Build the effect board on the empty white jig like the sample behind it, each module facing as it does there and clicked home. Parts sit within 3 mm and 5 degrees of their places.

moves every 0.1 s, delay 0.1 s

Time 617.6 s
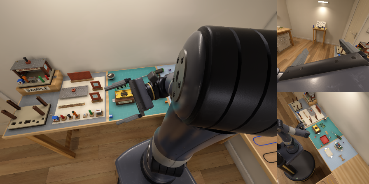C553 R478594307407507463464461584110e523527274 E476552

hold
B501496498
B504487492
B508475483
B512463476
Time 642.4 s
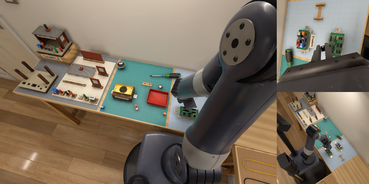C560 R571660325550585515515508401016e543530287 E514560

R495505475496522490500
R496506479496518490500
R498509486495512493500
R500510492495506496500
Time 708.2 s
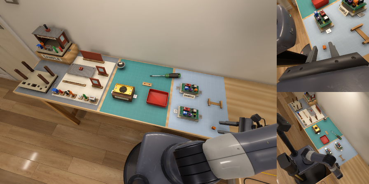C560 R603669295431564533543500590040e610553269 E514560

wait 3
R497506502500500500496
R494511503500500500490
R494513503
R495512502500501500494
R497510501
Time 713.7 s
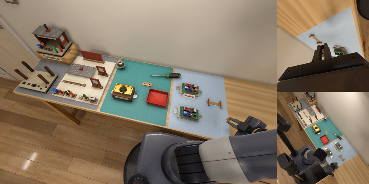C560 R614661302489575566443549434011e591537260 E514560

R503504501498523516500
R503505501498523517500
R503507501498523517500
R503510501498522517500
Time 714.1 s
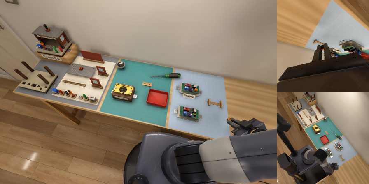C560 R616663302494575565414529458011e593538260 E514560

R502513500498518515500
R502516500498515514500
R501518500498509510500
R500517500499504506500
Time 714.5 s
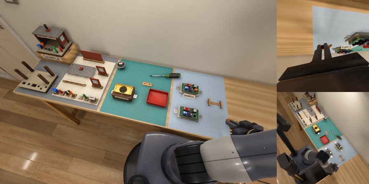C560 R617668302495576565401506485011e598542261 E514560

R499510500499501503500
hold
hold
hold
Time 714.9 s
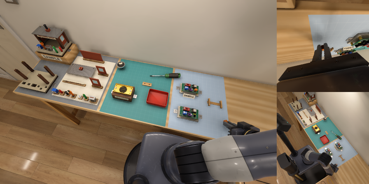C560 R617673302492577564401500488011e602545262 E514560

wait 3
R500505500
R500510500
R500509500
R500506500
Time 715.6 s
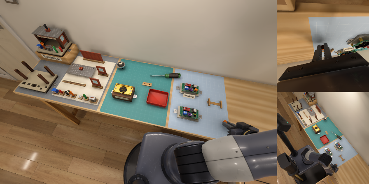C560 R617675302492577564401500488011e604547263 E514560

R500504500
R500502500
hold
R499501500
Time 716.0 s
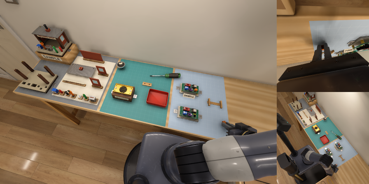C560 R617677302492577564401500488011e606548263 E514560

hold
hold
R499501500500500500519
hold
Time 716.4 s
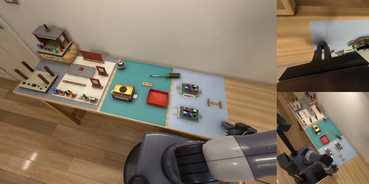C560 R617677302492576564401500488011e606548263 E514560

hold
R500500500
hold
hold
hold
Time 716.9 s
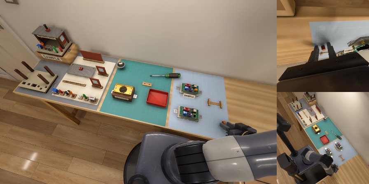C560 R617677302492577564401500488030e606549263 E514560

hold
R499496500
R499491500
R499483500
R499479500
R500485500
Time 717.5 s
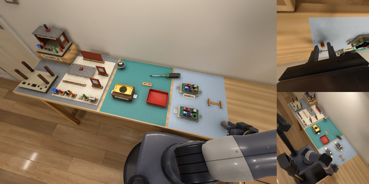C560 R616673302492577564401500488030e603546262 E514560

R500495500
hold
hold
R500494500500498497500
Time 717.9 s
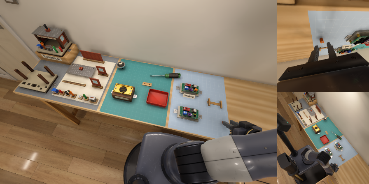C560 R617670302492577564401500488030e599543262 E514560

R500489500501496494500
R500490500501491491500
R500494500501487488509
R500496501501483484500
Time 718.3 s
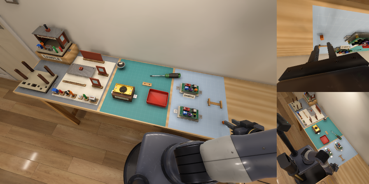C560 R617666302494577564403510478030e596540261 E514560

R500497501501480482500
R500497500502479482500
R500498500502479483500
R499499500501479482500
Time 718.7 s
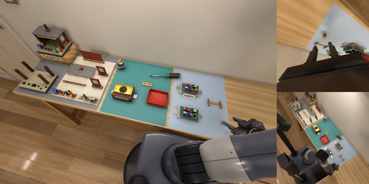C560 R617665302495576564419535452039e595539261 E514560

R499499501501479482500
R500498501502479482500
R500499500502479482500
R500499500501479482500
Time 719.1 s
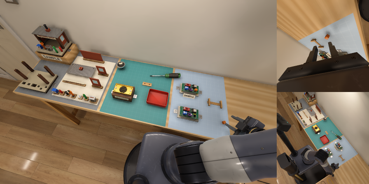C560 R617665302495576565451554432039e594539261 E514560

R499499501501479483500
R499499501502479482500
R500500500502479482500
R500500500501479482500
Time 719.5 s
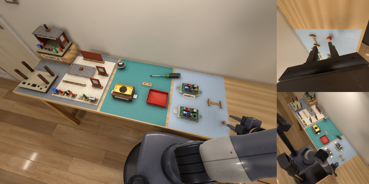C560 R617664303494576565490564424039e594539261 E514560

R500499500501479482500
R499499500502479482500
R500500500502479482500
R500500500501480483500
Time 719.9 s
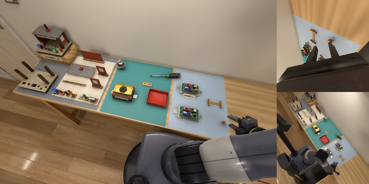C560 R617664303494576565532563429039e594539261 E514560

R500499501501479483500
R499499501502479482500
R499500500502479482500
R500500500502479482500
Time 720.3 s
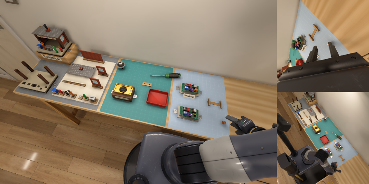C560 R617664303493576565567552447039e594539261 E514560

R500500500502479482500
R500500501502479482500
R499500501502479482500
R499499500502479482500
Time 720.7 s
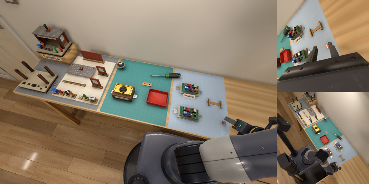C560 R617664303493576565591531474039e594539261 E514560

R500499500502480483500
R500500500502482485500
R500500500501485487500
R500500500501489490500
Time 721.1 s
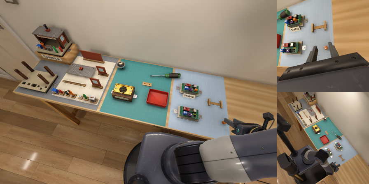C560 R617664303492575565600508502039e595539261 E514560

R499500501501492494500
hold
R500499500500499499500
hold
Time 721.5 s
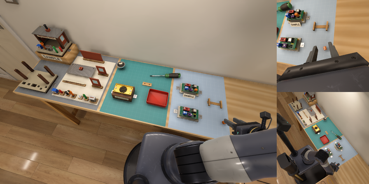C560 R617664303492575565599500512039e595540261 E514560

hold
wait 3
R499509502
R499517505500500500490
R500522505
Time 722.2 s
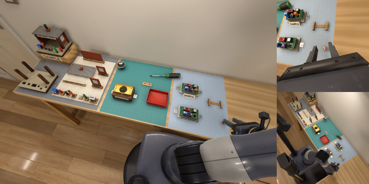C560 R616667304492575565599500512039e596540262 E514560

R500521504500500500486
R499515502
R499509500
R500504500
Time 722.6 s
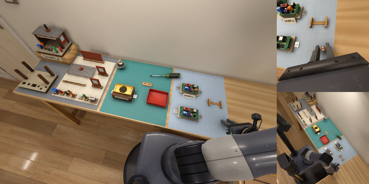C560 R616674305492575565599500512022e604547264 E514560

R500502500
hold
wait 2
R500500500500500500478
hold
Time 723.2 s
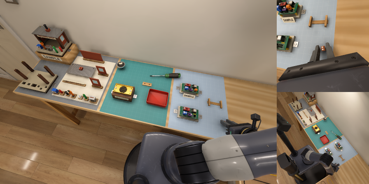C560 R617675305492575565599500512022e605548264 E514560

hold
hold
hold
hold
R500490500500500497500
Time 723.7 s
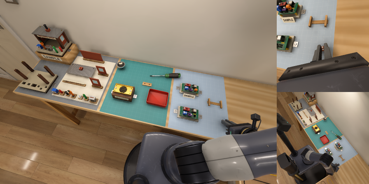C560 R617675305492575565599500512011e605548264 E514560

R499479500500501496500
R496474501498507497500
R493473501495513499500
R488480502493519502500
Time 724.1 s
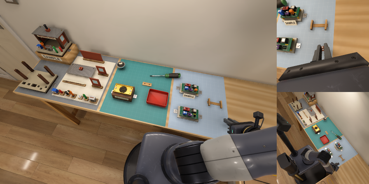C560 R616668305498576564600496508011e597541264 E514560

R485488503491524506500
R484495503491526507500
R483497503492527507500
R482498502493527506500
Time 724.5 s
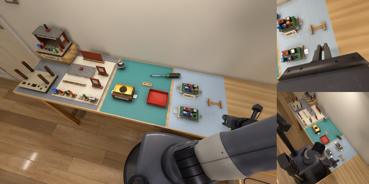C560 R611662306513584552597501474011e579532267 E514560

R482499502494527506500
R481500503495527505500
R480501504495528503500
R479501503496528502500
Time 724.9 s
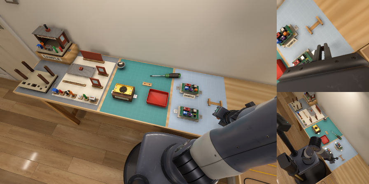C560 R603662307524590536578504438011e567528270 E514560

R480501503497528501500
R480501502498527498500
R480501503499527496500
R480501503500527495500
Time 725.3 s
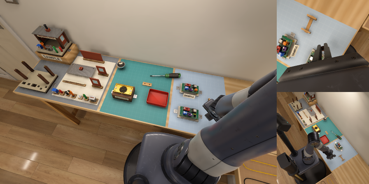C560 R594662308536592518546499411011e558528275 E514560

R479501503500527493500
R480501503501526491500
R481501502502525489500
R484502501502522488500
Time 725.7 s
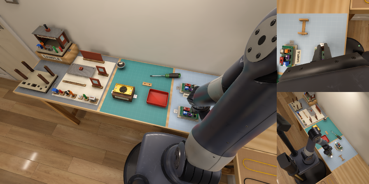C560 R586662310551586501508497400011e552530285 E514560

R487503501502518489500
R492505501501512492500
R496507500499507495500
R499505499
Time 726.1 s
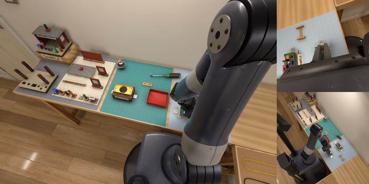C560 R580663310563577488480501402011e544535298 E514560

hold
hold
R500499499500500500500
hold
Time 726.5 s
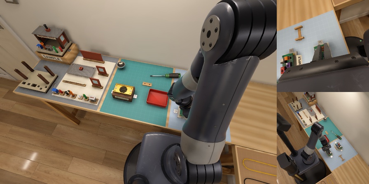C560 R580664310564575485478500402011e543537301 E514560

hold
R501500500
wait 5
R501500499
hold
hold
hold
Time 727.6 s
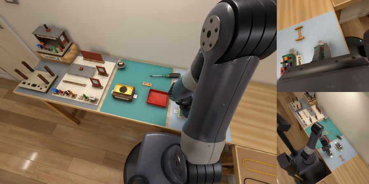C560 R580664310564575485478500402011e543537301 E514560

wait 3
R501501499501500505500
R502502499503500509500
R503503499503500510500
R502504499502500509500
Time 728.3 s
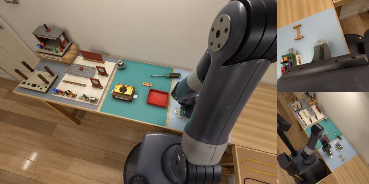C560 R580665310557581487478500403011e546535298 E514560

R501504499501500506500
R500504499
hold
hold
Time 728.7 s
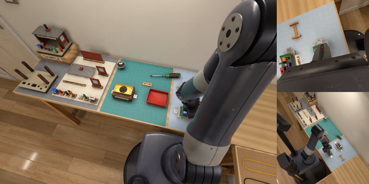C560 R581667310551585488478500403011e549534296 E514560

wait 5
R502501499
R503501499
R503502499500500499500
R502502499499500497500
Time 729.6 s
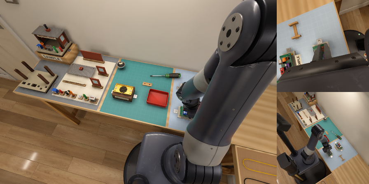C560 R581667310551585488477500403011e549535296 E514560

R502503499498500494500
R501505499498500491500
R500508499498500491500
R500510499498500492500
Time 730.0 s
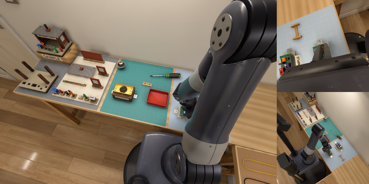C560 R581667310558580487478500403011e547537300 E514560

R500512499498500495500
R500514499499500498500
R500515499500500500500
R500515499500500501500
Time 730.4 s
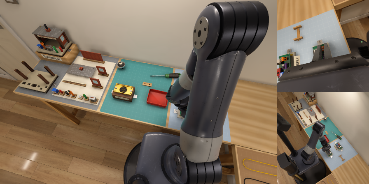C560 R581668310567573485478500402011e542541307 E514560

hold
R500513498
R499507498
R499501499
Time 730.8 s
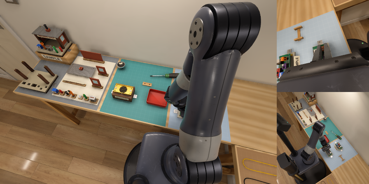C560 R580668310569571485479500402011e541542308 E514560

R500499499
hold
hold
hold
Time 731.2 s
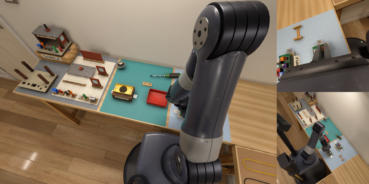C560 R580668310566573485478500402011e542541306 E514560

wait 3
R500499499
R500498500
R501497500
R501497500
